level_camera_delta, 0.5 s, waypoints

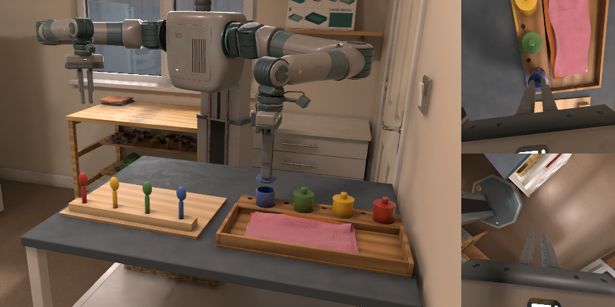R -528 317 1600, 0 100 0, -89 0 -46, 16. L 105 387 1063, 0 100 0, -25 0 -97, 14. Base. Camera 505, 1 30 95, 100 -3 0

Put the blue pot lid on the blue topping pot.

R500500500500500500500 L501513501500500500495 B500500500
